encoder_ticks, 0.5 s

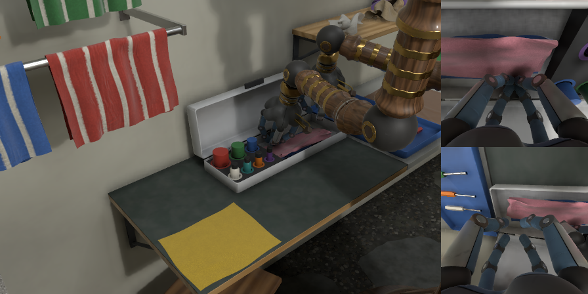R joints -18 3 -8 101 -16 -96 -23, 582 -97 894, 24 -20 -95, 71 71 3, 40, tips 0 -30 179, 29 0 179, 0 29 179, -29 0 179. L joints -48 7 30 86 -10 -73 -26, 644 57 808, 34 1 -94, -66 71 -24, 6, tips 0 12 178, 13 0 179, 0 -14 179, -13 0 179. Torso joints 568. Base. Camera -261 929 1541, 70 -50 -52, -60 -80 -5
1848,2085,1961,3199,1865,952,1792,40,0,-30,179,29,0,179,0,29,179,-29,0,179,1502,2124,2384,3023,1932,1221,1757,6,0,12,178,13,0,179,0,-14,179,-13,0,179,568,0,0,2048

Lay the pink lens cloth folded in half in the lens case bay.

1847,2085,1961,3199,1865,952,1792,40,0,-30,179,29,0,179,0,30,179,-30,0,178,1507,2112,2386,3033,1940,1222,1750,8,0,15,179,13,0,179,0,-14,179,-13,0,179,568,0,0,2048
